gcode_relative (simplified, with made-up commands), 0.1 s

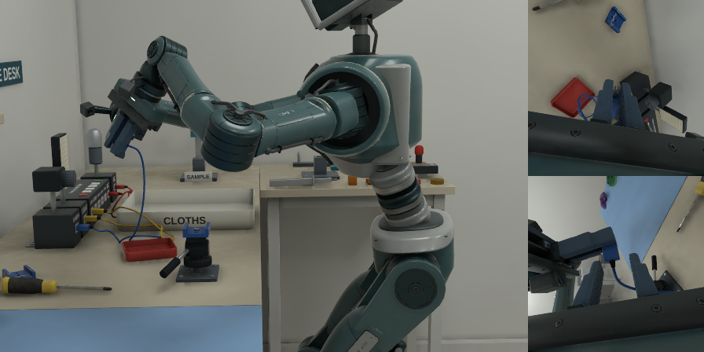R 489 239 255, -31 90 -31, 53 -11 -84, 36. L 491 287 259, 56 -1 -83, 77 -36 53, 10. Base. Camera -89 1674 466, 19 -96 -18, -98 -19 -2

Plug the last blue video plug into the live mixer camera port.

T1 G91 G1 X-1.3 Y5.4 Z0.5 A0.1 B-0.2 C0.3 S35.7
T2 G91 G1 X0.0 Y0.0 Z0.0 A0.0 B0.0 C0.0 S0.0
